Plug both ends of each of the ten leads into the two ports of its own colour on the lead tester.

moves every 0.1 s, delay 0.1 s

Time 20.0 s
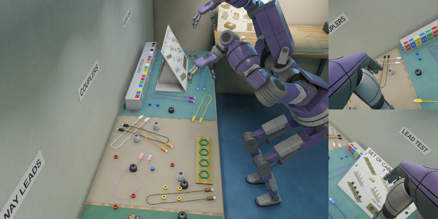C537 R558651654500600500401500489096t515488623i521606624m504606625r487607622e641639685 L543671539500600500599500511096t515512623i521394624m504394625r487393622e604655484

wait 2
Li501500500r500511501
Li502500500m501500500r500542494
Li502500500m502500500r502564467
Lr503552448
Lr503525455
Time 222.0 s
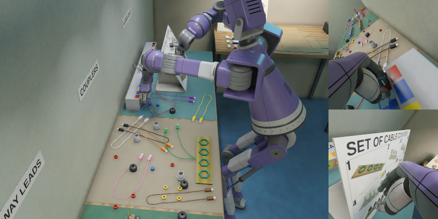C537 R520696627500600500484500599020t515529625i523565626m506564625r490540566e579629650 L470727571498600500510500600007t515465624i524442625m506442625r489457556e507652536

L496501500501500509500
L496501500501500507500
hold
hold
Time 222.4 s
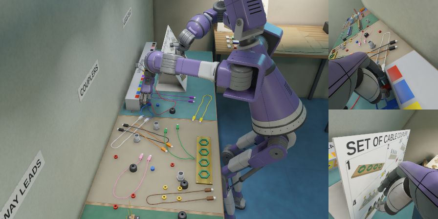C537 R520696627500600500484500599020t515529625i523565626m506564625r490540566e579629650 L470727571489599501510500600007t514465624i524442625m506442625r489457556e506651535

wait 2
L496500500t504482494i498510496
hold
L496499500
L496500501
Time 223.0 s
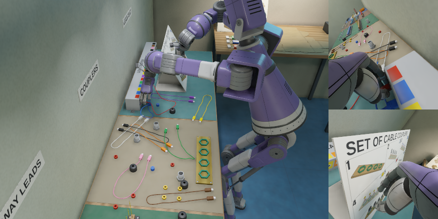C537 R520696627500600500484500599020t515529625i523565626m506564625r490540566e579629650 L469727571489599501510500600007t514465624i524443625m506442625r489457556e506651535

L496500502
hold
L497500501t506482493m499510495
hold
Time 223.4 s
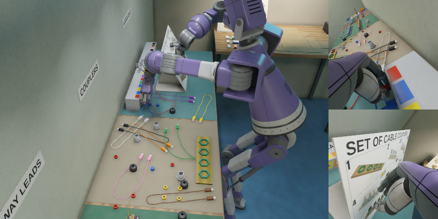C537 R520696627500600500484500599020t515529625i523565626m506564625r490540566e579629650 L469727571489599501510500600007t514465624i524442625m506442625r489457556e506651535

hold
L495500501500500500500t506475490i498513495m499512494
L494499501500500498500t506474490i497514495m499513494
L491499502500500495500m500513494
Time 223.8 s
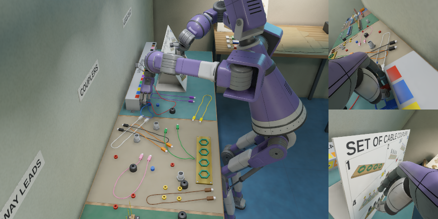C537 R520696627500600500484500599020t515529625i523565626m506564625r490540566e579629650 L469727571490600501510500600007t514465624i524442625m505443625r489457556e507651535

L489498501500500493500t506474489i497514494
L489498501500500494500
L490499501500500496500t505473489
hold
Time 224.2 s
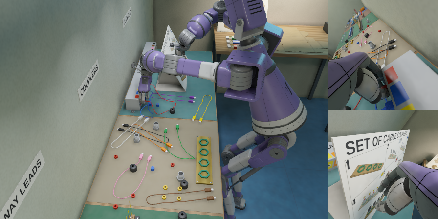C537 R521696626500600500484500599020t515529625i523565626m506564625r490540566e579629650 L468726571500600500509500600007t513464624i523442625m506443625r489457556e509654539

hold
hold
L492500500t502486495i499508497m500507497
L494500500t501500500i500501500m500501500e498503497
L497500500t500501500i500499500m500499500e496502494
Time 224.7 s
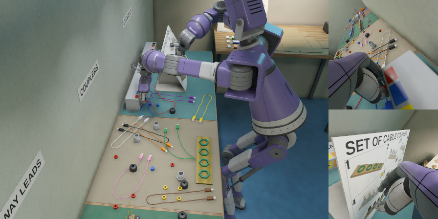C537 R521696627500600500484500599020t515529625i523565626m506564625r490540566e579629650 L468726572500600500509500600008t513465624i522441626m507442625r489457556e509655539

L501501499t501502500i500498500m500499500
L505502499500501500500t501502500i500498500m500498500
L508503499t500502500i500497500m500497500
L509502499500501499500t501504500i501496500m500496500r500502504
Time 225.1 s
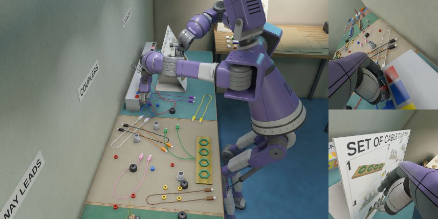C537 R520696627500600500484500599020t515529625i523565626m506564625r490540566e579629650 L470727571500600500510500600013t513468624i522439626m506439626r489457556e507654536

L506501499t501503500r500501505
L503501500500501500500r500501505
Lm500499500r501501506
Lt501500500
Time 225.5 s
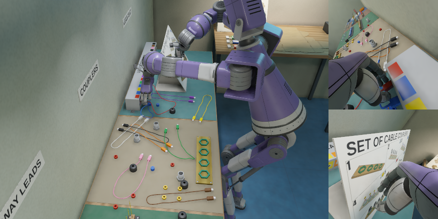C537 R520696627500600500484500599020t515529625i523565626m506564625r490540566e579629650 L472728571500600500511500599019t514471624i523436626m507436626r490459562e507654535

Lr500501504
Lt504494501i498505500m498507500
Lt504492501m498510497r500500501
Li498505500m498510496
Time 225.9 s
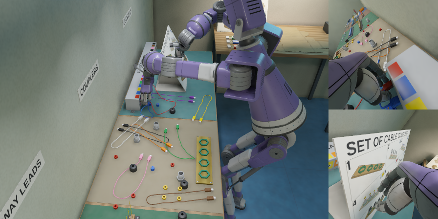C537 R520696627500600500484500599020t515529625i523565626m506564625r490540566e579629650 L472728571500600500511500599011t517467625i522439626m505441625r490460566e507654535

Li499505500m500510495
Lt502495499i499505500
Lt502492497i500505499
Lt502491497i500508498
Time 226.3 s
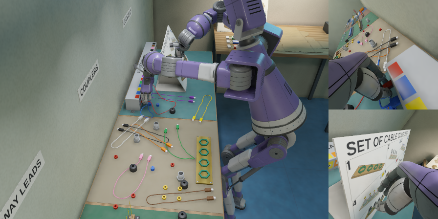C537 R520696627500600500484500599020t515529625i523565626m506564625r490540566e579629650 L472728571500600500511500599006t519466626i521441627m505447622r490460566e507654535

Lt502490497
Lt502487496
Lt501484495
hold
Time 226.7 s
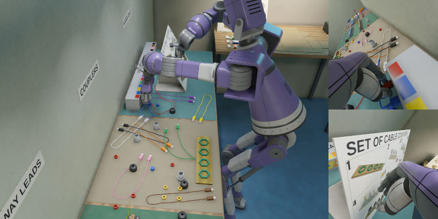C537 R520696627500600500484500599020t515529625i523565626m506564625r490540566e579629650 L472728571500600500511500599005t519466625i522442627m505448622r490460566e507654535

hold
L499500500
L497499500
L495499500
L492498500
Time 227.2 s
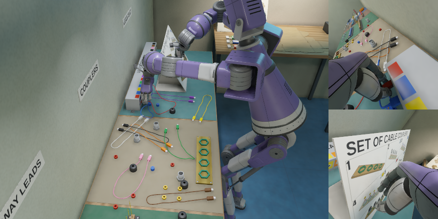C537 R520696627500600500484500599020t515529625i523565626m506564625r490540566e579629650 L471727571500600500511500599005t518465625i521442627m505447622r490460566e507654535

L489498500
L487498500
L485499500t504496500m500508496
R498501500 L483499499t507494499m500510495
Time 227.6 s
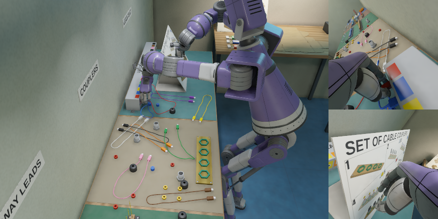C537 R521696627500600500484500599020t515529625i523565626m506564625r490540566e579629650 L470727572502600500511500599005t516465625i521441627m504447622r490460566e508655537

L482500500t509492498m500506497
L483500500t508489496
Lt505487495
L486499499t501486494
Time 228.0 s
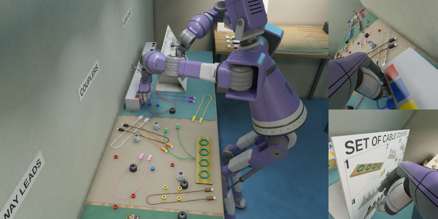C537 R521696626500600500484500599020t515529625i523565626m506564625r490540566e579629650 L469727572502600500511500599005t523464625i522440627m502446623r490460566e510656539

hold
hold
L489498499t492503500i502501498m504498500e499502497
L492498498t491509500i502495498m505489502e496502494
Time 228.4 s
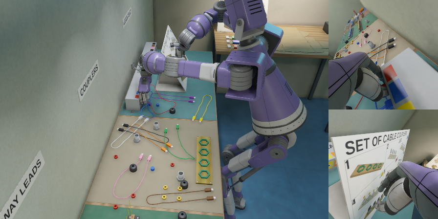C537 R521696626500600500484500599020t515529625i523565626m506564625r490540566e579629650 L469727572502600500511500599005t522463624i522440627m502445624r490460566e509657539

L496498498t490511500i503495497m506488501
L502498498t496508500i502495497m505491500
L507491497t501502500m501498500
L509483497t502499500i502496500m499502500
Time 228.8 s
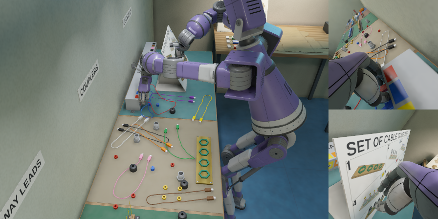C537 R520696627500600500484500599020t515529625i523565626m506564625r490540566e579629650 L469727571499600500510500599023t512473624i524436623m508432625r490460566e507656535

L510476499t502498500i500500501m498504500
L508476499i499502502
L505479499500500499500
L504486500
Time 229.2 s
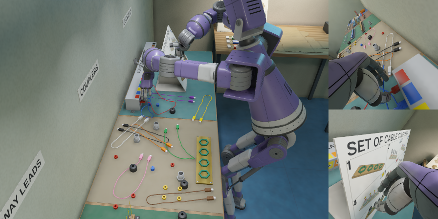C537 R520696627500600500484500599020t515529625i523565626m506564625r490540566e579629650 L473718571499600500511500599021t514471624i524434625m506436625r490460566e504650530

L502493500
hold
hold
R500497507497497503500t500499500i500501500m500502500 L499497496501505501500t501502500i500499500m500498500
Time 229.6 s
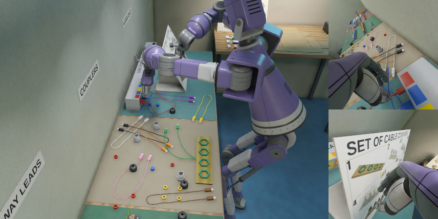C537 R520696627500600500484500599020t515529625i523565626m506564625r490540566e579629650 L473715571500600500511500599020t514471624i524436625m506436625r490460566e503649530

R501494515493492506500 L497493492502510502500
R503490528486487510500t500499500 L494486486504518503500e486481468
R504488536481482512500 L493482481505525504500e485475456
R503485543477479513500 L491478476507530504500e486473445
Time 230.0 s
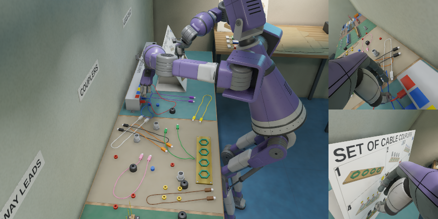C537 R520693634492599486471511595022t515528625i523565626m506566625r490540566e599632658 L471711567497600504529497596023t515472624i524435625m506434625r490460566e498642518

R502485544476478512500 L491478476508531503500e491475440
R501485546474478511500 L489478475508532502500
R501486546474479509500 L490479475508531501500
R500487544475480507500 L490479477508530500500
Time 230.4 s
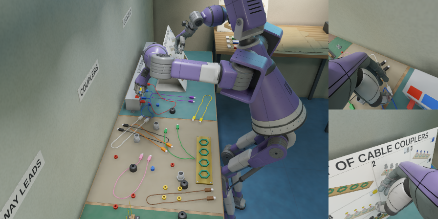C537 R521687650487586450441534574023t515528625i523566626m506566626r490540566e618637660 L467702557497599516567489573023t515473624i524435625m506434625r490460566e496634493

R499487541476481506500 L489479478508529500500
R498490530480484504500 L489481478507529499500
R498492522485488502500 L488479477508530498500
R499495512492493501500 L488478476508531497500e519500448
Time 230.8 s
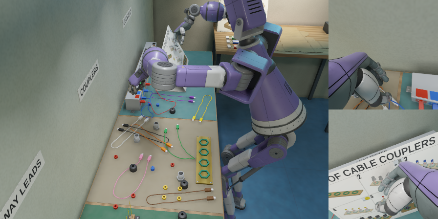C537 R521682664497565424424548544023t515528625i523566626m506566626r490540566e609640660 L464694549508596526591483538023t515473624i524435625m506434625r490460566e500633469

L489478476508531496500e518501458
L489479477507531496500e515503468
L488479478506530496500e511504477
L490484484505524496500e506503488
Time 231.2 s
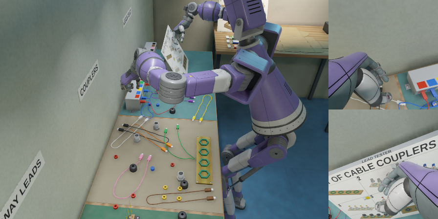C537 R521680666500562421422549539023t515528625i523566626m506566626r490540566e607640660 L459685539525592530597476494023t515473624i524435625m506434625r490460566e507634455

L493489488503517497500e502502495
L497495494501509498500e500501499
Le499500500
L501500500500501500500
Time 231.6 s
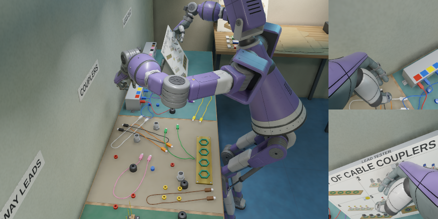C537 R521681666500562421422549539023t515528625i523566626m506566626r490540566e607640660 L457680535535590527592472473023t515473624i524435625m506434625r490460566e508634454

hold
L500500500
B500499500
B500497501
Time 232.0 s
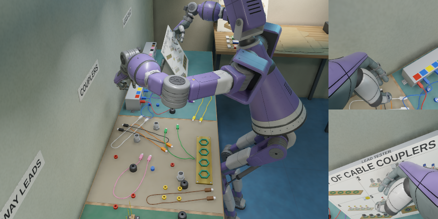C537 R521680666500562421422549539023t515528625i523566626m506566626r490540566e607640660 L457680535535590527592473473023t515473624i524435625m506434625r490460566e508634454

B499494502
B499491504
B498488505
B498485506
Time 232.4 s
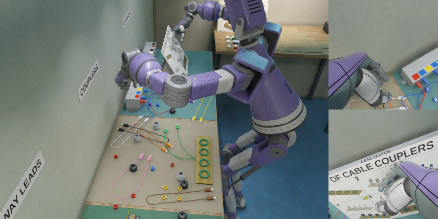C537 R522680668501562421422549538023t515528625i523566626m506566626r490540566e608640663 L459680536534590527593473474023t515473624i524435625m506434625r490460566e510634456

B498483506
B498480507
B497478508
B497475510
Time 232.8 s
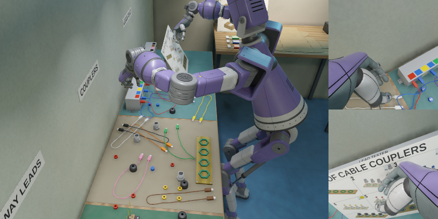C537 R523681673502562422421549537023t515528625i523566626m506566626r490540566e609640669 L463680540534590528593473475023t515473624i524435625m506434625r490460566e516634461

B496473511
B496471511
B496469512
B496467513
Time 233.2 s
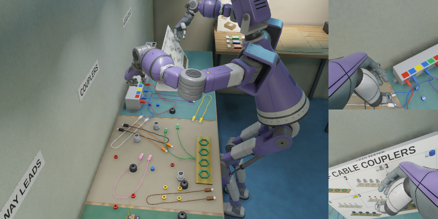C537 R526680680505562422420549534023t515528625i523566626m506566626r490540566e612640679 L470680545533590529594473478023t515473624i524435625m506434625r490460566e525634467

B496465514
B496464514
B496462514
B495461515
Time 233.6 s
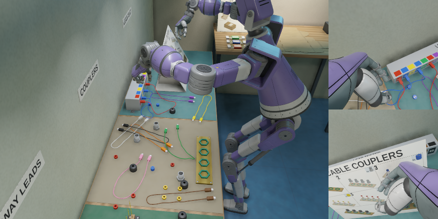C537 R528680689508562422419549531023t515528625i523566626m506566626r490540566e613640692 L477680552532590530595473482023t515473624i524435625m506434625r490460566e536634477

B495460515
B495459516
B495458516
B495457516
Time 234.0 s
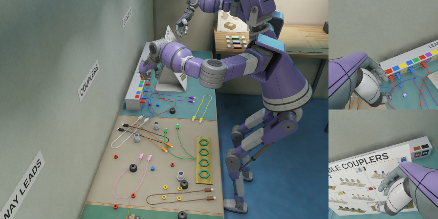C537 R530680699511562422417549527023t515528625i523566626m506566626r490540566e615640706 L485680560530590532595473486023t515473624i524435625m506434625r490460566e547634488

B495457516
B495457517
B495458517
B495458516
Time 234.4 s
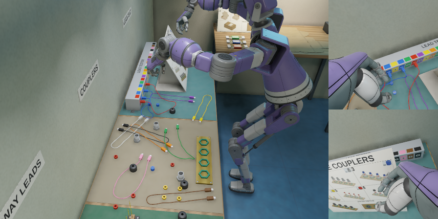C537 R531680710515562423416549523023t515528625i523566626m506566626r490540566e617640721 L494680569529590533596473491023t515473624i524435625m506434625r490460566e559634500

B495459515
B495459516
B495459516
B495460516
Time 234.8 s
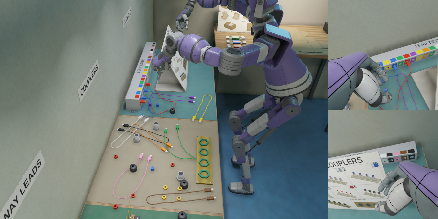C537 R533680721518562424415549519023t515528625i523566626m506566626r490540566e617640735 L501680578527590534596473495023t515473624i524435625m506434625r490460566e569634512

B495462514
B495463514
B496464514
B496466513
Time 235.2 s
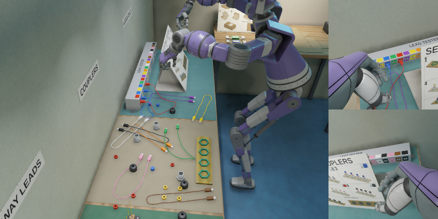C537 R533680730522562425414549516023t515528625i523566626m506566626r490540566e617640748 L508680587526590535596473499023t515473624i524435625m506434625r490460566e579634523

B496469512
B496471511
B497473511
B497474510
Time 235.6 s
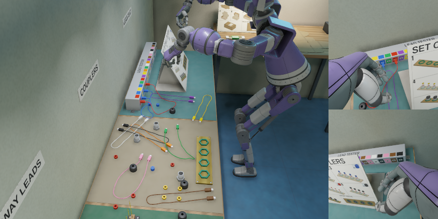C537 R534680738524562425414549513023t515528625i523566626m506566626r490540566e617640759 L513680594525590536596473502023t515473624i524435625m506434625r490460566e586634532

B497476509
B497480508
B498482507
B498485506
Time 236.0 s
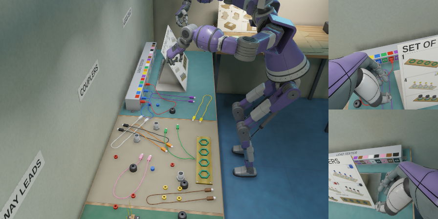C537 R534680744526562426414549511023t515528625i523566626m506566626r490540566e616640766 L516680599524590537596473505023t515473624i524435625m506434625r490460566e591634539

B498488504
B499490503
B499493503
B499496502
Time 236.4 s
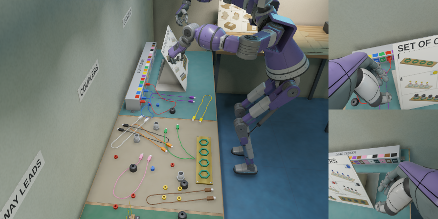C537 R533680747527562426414549510023t515528625i523566626m506566626r490540566e616640770 L518680602523590537596473506023t515473624i524435625m506434625r490460566e593634543

hold
hold
R500500500
hold
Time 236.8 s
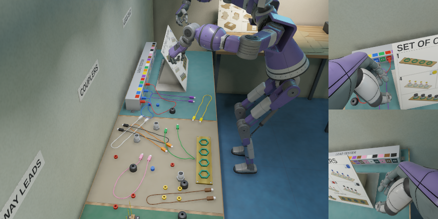C537 R533681747527562426414549510023t515528625i523566626m506566626r490540566e616640770 L518680602523590537596473506023t515473624i524435625m506434625r490460566e593634543

hold
R495502496 L493503500504500497500t500501500i500498500m500499500
R488505490t500496500i500504500m500503500 L484507499510500494500t500503500i500496500m500497500
R478508481 L472513499516500489500
R471511476 L464518499521500486500
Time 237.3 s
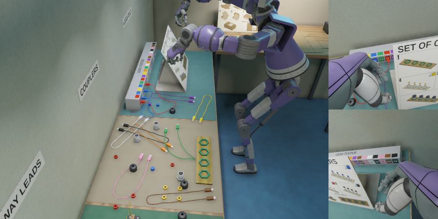C537 R530682744527562426414549510026t515526625i523567626m506568625r490540566e612641768 L514682602528585545594467503027t515474624i524432625m506432625r490460566e588637547

R467514471 L467523505521500487500
R466516469 L477527512518500490500
R476517468 L490523514512499493500
R489518471 L500515511505499497500
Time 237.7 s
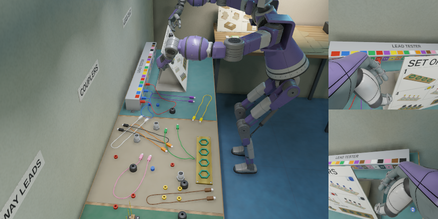C537 R517688732527562426414549510030t514524625i523569626m506569626r490540566e599644759 L503691606543563565587451491029t515475624i524431625m506431625r490460566e577646559

R499515479e499502499 L503506506
R503511486 L503502503
R502505494
L500500500500500500500
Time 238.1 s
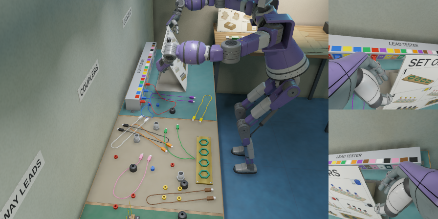C537 R516693724527562426414549510030t514524625i523569626m506569626r490540566e599645759 L504693609543561566586450491029t515475624i524431625m506431625r490460566e578647558

hold
hold
R501502498 L501502502
R502504495 L502505504
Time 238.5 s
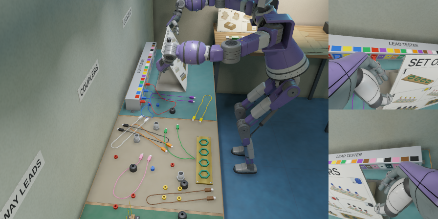C537 R516694724527562426413549510030t514524625i523569626m506569626r490540566e600645760 L504694609543561566586450490029t515475624i524431625m506431625r490460566e578647558

R504508492499500499500 L504508508
R505511489 L506510511
R506512486 L508512513
R505511486 L508512512e504501496
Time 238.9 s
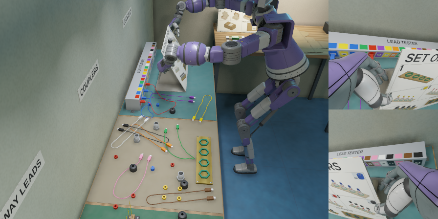C537 R518698719527561426414550509030t514524625i523569626m506569626r490540566e601647760 L506697613543561566586450490029t515475624i524431625m506431625r490460566e579649557

R505511486 L508512513e503500497
R505512487 L508511513
R504509490 L506509510
R503506493 L504506506
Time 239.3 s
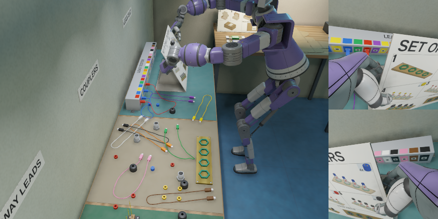C537 R520702714527561426414550509030t514524625i523569626m506569626r490540566e601648761 L510702618543561566586450490029t515475624i524431625m506431625r490460566e579649556

R501503496 L502503503
hold
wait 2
Rt501507500i500493500m500495500 Lt500495500i500505500m500505500
hold
